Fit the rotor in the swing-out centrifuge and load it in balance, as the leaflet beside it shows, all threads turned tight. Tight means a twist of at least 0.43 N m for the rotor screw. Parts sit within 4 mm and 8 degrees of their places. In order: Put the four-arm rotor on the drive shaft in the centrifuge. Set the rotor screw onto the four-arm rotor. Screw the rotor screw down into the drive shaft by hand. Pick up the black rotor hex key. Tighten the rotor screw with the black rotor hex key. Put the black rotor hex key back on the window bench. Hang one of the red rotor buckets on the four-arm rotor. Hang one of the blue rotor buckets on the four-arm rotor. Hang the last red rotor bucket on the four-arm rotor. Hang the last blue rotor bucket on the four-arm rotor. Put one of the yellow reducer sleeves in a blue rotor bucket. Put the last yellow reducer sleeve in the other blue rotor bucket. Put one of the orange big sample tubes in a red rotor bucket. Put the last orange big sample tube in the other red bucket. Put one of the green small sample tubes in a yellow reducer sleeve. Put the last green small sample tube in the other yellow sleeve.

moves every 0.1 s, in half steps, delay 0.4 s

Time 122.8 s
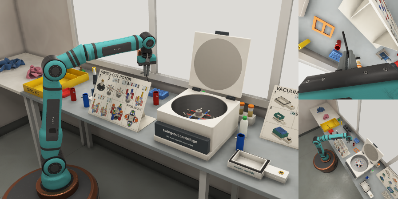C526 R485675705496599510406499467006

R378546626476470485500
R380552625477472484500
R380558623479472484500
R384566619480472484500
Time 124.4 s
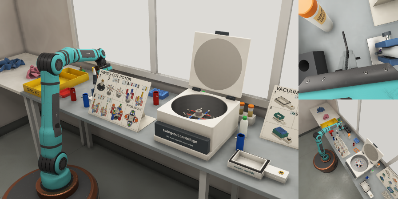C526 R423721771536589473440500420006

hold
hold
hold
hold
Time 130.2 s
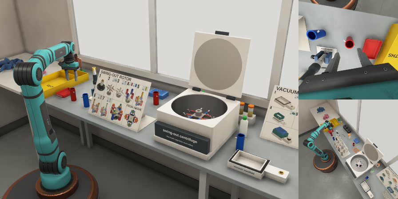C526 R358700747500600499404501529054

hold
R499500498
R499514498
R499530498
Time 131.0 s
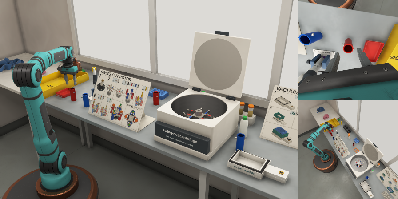C526 R357706747500600500404500529054

R499528496
hold
hold
hold
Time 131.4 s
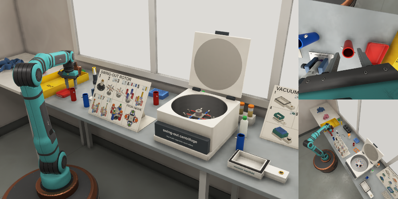C526 R357714747500600500404500529054

hold
R499496498500500500460
R499496498500500500460
R499498498500500500460
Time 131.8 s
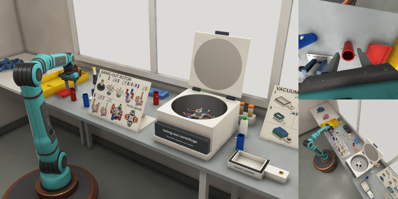C526 R357716747500600500404500529054

R499498498501500502490
R499498498501500502490
R499498498500500500490
hold
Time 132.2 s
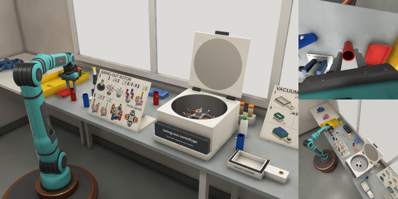C526 R357716747500600500404500529037

hold
hold
hold
hold
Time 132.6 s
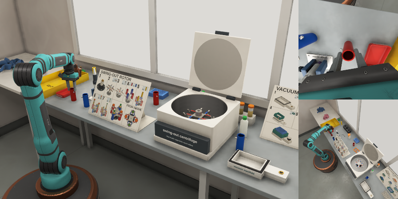C526 R357716747500600500404500529037

R499476498
R501450496
R505416490
R514392479
R533374458500506500500
R552366438500512500500
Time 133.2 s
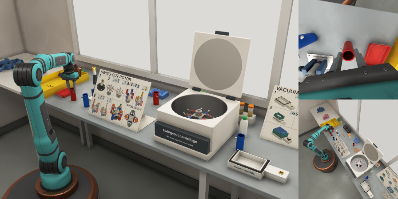C526 R357715747500600500404500529037

R572370415500516500500
R585380400500518500500
R598396389500520500500
R607408382500520500500
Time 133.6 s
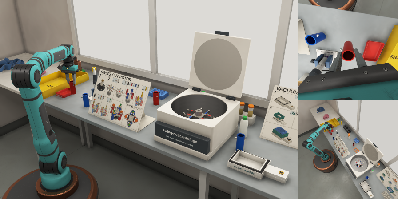C526 R360699743500600500405500530037

R614422377499520498500
R617430375499520498500
R618440377499522498500
R621446380499522498500
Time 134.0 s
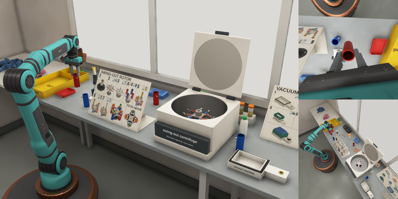C526 R373681729499600501408499539037

R623454380499522498500
R625458382498522497500
R628462384498522497500
R630466384498522497500
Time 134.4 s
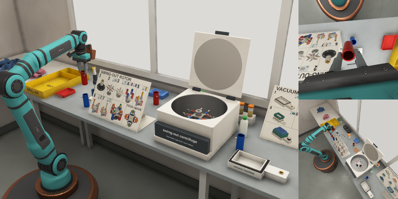C526 R393670708499600501414499551037

R634468385499522498500
R638472385499524498500
R644474386499524498500
R646476388499524498500
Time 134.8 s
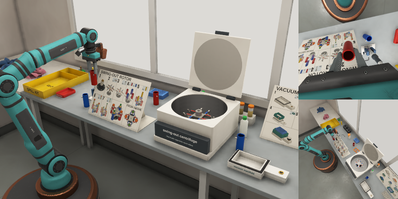C526 R413663690500600501420499560037

R652478390499526499500
R652482392499526499500
R654484396497528497500
R657488398497528497500
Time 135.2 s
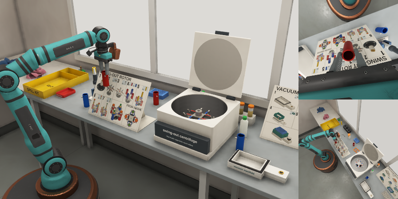C526 R435659673500600502429499570037

R660490403498528499500
R665494409498528499500
R667496415497530500500
R670500422497532501500
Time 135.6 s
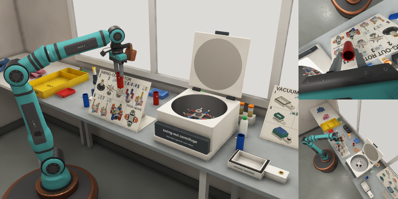C526 R458656658500600501439499580037

R672504430498534499500
R674508439498534499500
R675512449498536499500
R676518459498536499500
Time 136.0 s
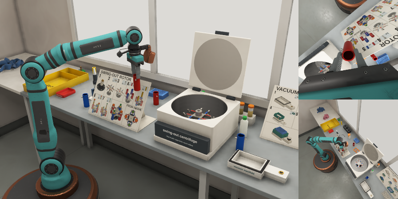C526 R480655646500600501451499587037

R676528473500538500500
R671540488500540500500
R652554502500540500500
R626566513500538500500
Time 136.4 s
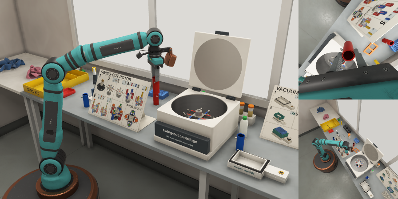C526 R507656637500600500468500595037

R589576517498530500500
R553584513500522498500
R526580509500512498500
R510572504
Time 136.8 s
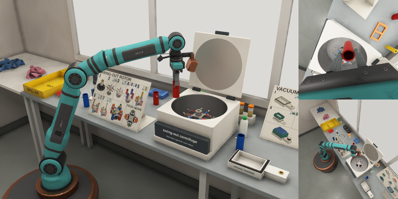C526 R534663635500600500489500599037

R502550502
hold
hold
hold
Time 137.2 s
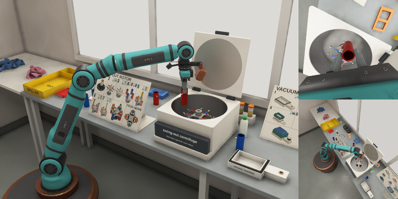C526 R543677637500600500500500600037

hold
hold
hold
R496496500
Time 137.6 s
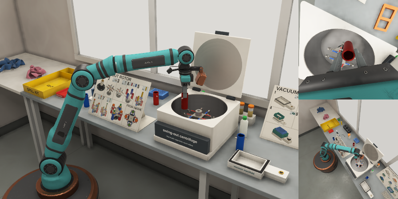C526 R543681637500600500501500600037

R494496502
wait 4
R496510502500496500500
R496524502500494500500
R500544498
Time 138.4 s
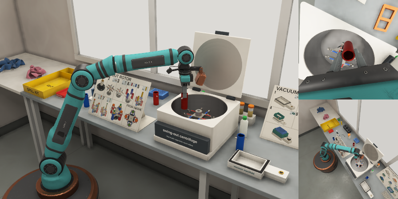C526 R543681637500600500501500600037

R508556492
R516564484
R522568480
R520568482
R512566486
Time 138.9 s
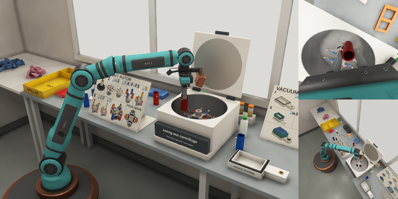C526 R543685637500600500498500600037

R504556492
R500542496
R498526500
hold
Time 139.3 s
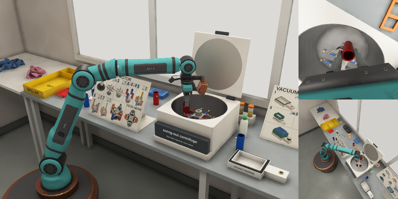C526 R547697634500600500498500600037

hold
hold
hold
R496498500502500500517
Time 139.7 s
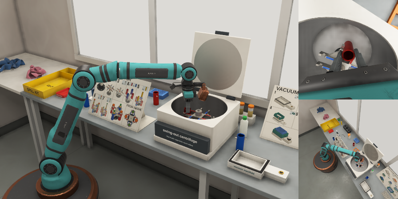C526 R547704634500600500498500600037

hold
hold
hold
R498484500
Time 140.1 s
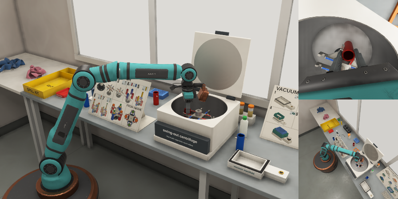C526 R547704634500600500498500600037

R498464500
R494434502500498498500
R490404504500494498500
R474378513500488496500
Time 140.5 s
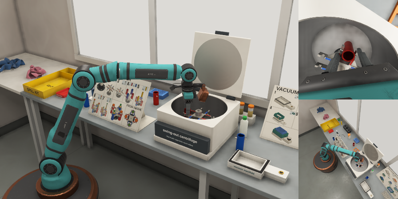C526 R547704634500600501498499600054

R453362525500484494500
R426360539500480492500
R398368551501476490500
R377386563501474488500
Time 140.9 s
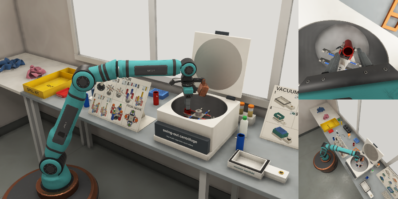C526 R546692634501600501495499600054

R362404571502474488500
R352424575502474490500
R344440576502474490500
R340454577504474491500
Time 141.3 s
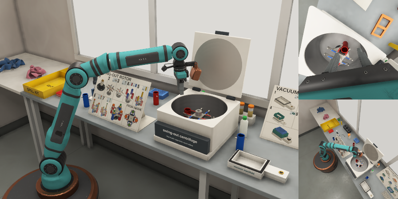C526 R536674640505600501485499599054

R335466577505474491500
R333476577505476491500
R332486578505476491500
R332492578506476491500
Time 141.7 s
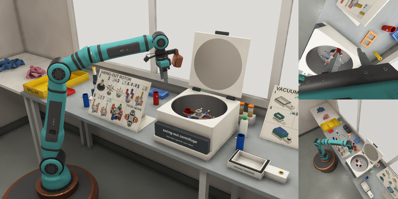C526 R513663652510599503471500596054

R330498575506476492500
R330506575506476492500
R329512574506478492500
R331518574507478492500
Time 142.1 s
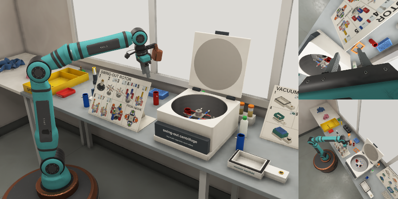C526 R485659665515599507457500590054

R332522575507478492500
R334528572507478493500
R334532571507480493500
R334538570507480493500
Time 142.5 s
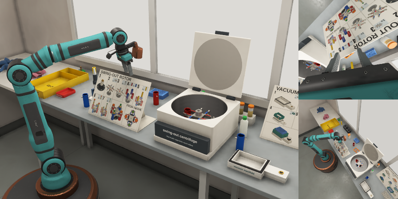C526 R459661677519597512446500584054

R335544571508480493500
R341550570508480493500
R348554568508480494500
R356556565507482495500
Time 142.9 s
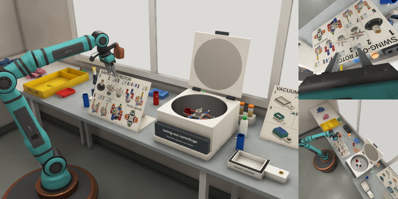C526 R433666688522596517437500578054

R363562563507482496500
R369568564507482496500
R376582567510482496500
R384594569510482496500
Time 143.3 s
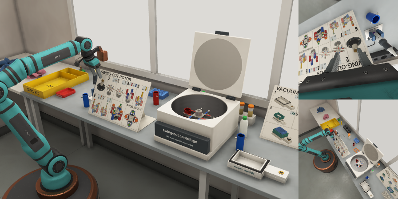C526 R409674699524594522429501571054

R408602565510484496500
R437602558507488496500
R468590546
R488572534
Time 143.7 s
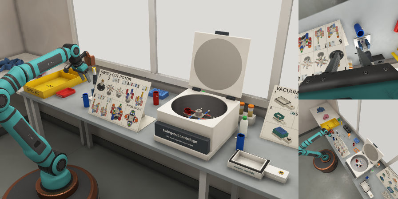C526 R392684708524593527424501565054

R499546521
hold
R501508504
hold
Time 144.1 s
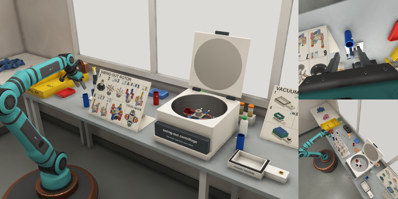C526 R382701717525591532420500560054

hold
hold
hold
hold
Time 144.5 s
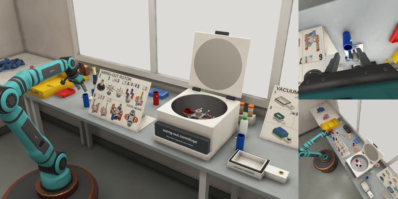C526 R383704718524591532420500560054

R500500500
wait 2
R502514503
R507530510
R511546514
R514552519
R513550518
R511540514
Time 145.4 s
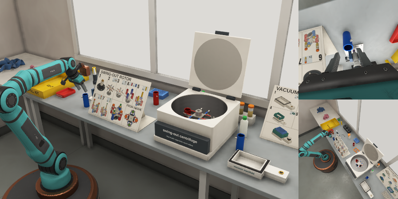C526 R383705719524591532420500560054

R506526508
R502512503
hold
hold
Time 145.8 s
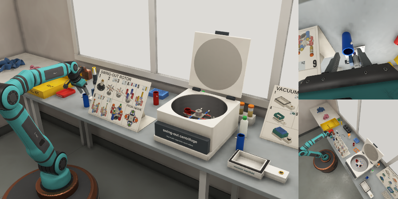C526 R385713721524591532420500560054

hold
R497498500502500499460
R497498500502500499460
R499498498500500500460
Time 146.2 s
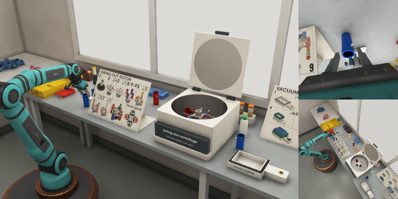C526 R386715722524591532420500560054

R500498500500500500462
hold
hold
hold
hold
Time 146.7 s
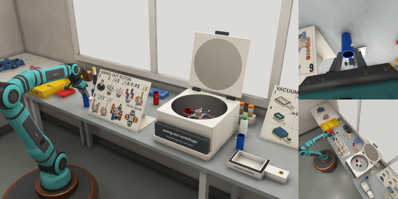C526 R386715722524591533420500560037

hold
R499476498
R499450498
R500414497
R502386493
R509356488500498500500
R516338481
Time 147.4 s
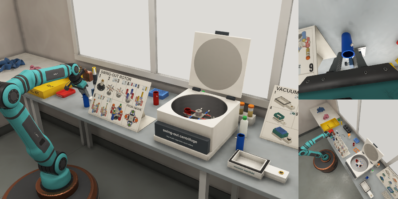C526 R386715722524591533420500560037

R527328472
R541326462
R558332450500498500500
R572342440
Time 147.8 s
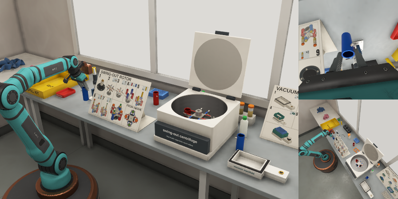C526 R386700722524591533420500560037

R589358432
R604374425500500497500
R616394421500504497500
R624410418500508497500
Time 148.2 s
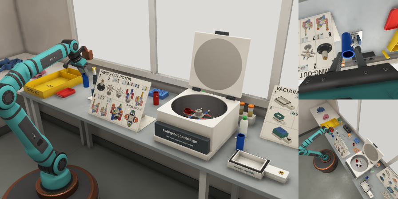C526 R393670716523591533419499559037

R633426418499510498500
R643438417499514498500
R653450417499516498500
R661460414499518498500
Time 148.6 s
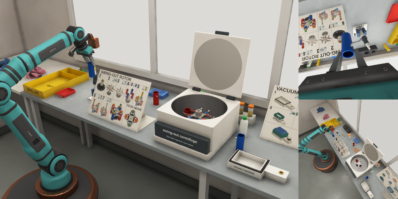C526 R409651704523591534419499559037

R666468415499520498500
R670476415499520498500
R673484417499522499500
R674492419499522499500
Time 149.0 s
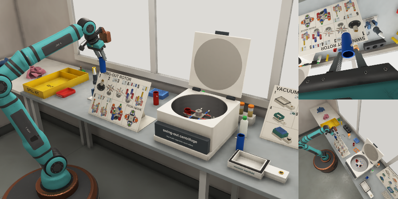C526 R428642694525591532423499563037

R677498422499524499500
R679504426499524499500
R678508428501524499500
R678514432501524498500
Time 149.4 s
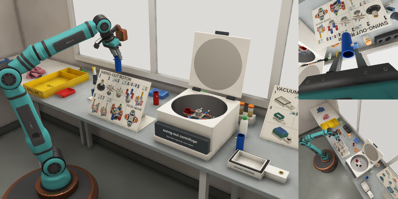C526 R454638681529591529429499571037

R678518433500524500500
R678522436498526499500
R680528439498526499500
R678532443498526499500
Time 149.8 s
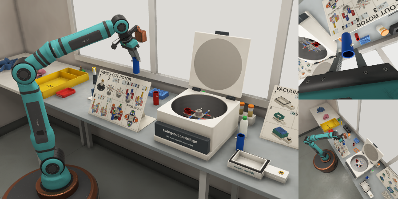C526 R481637670532591526439499579037

R677536444498526499500
R676542448499526497500
R674546451501528498500
R674552452501528498500
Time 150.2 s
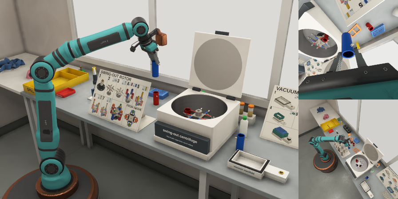C526 R512641659535591521451499587037

R670562455500528500500
R667572457498528499500
R652582461498528499500
R634592467499526498500
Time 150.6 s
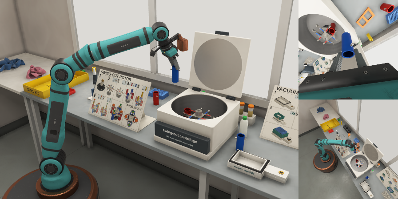C526 R539647651538591515464499593037

R602598478500522498500
R566602485500518498500
R534594492
R513578496
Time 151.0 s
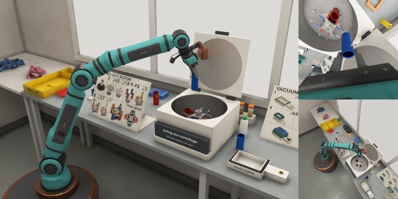C526 R565659644539592509478500598037

R502554498
R498530500500502500500
hold
hold
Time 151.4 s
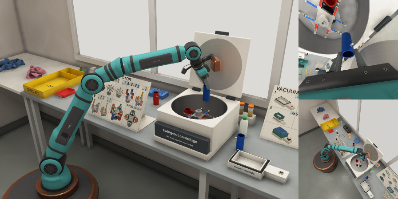C526 R577675642540591506487499599037

hold
hold
hold
hold
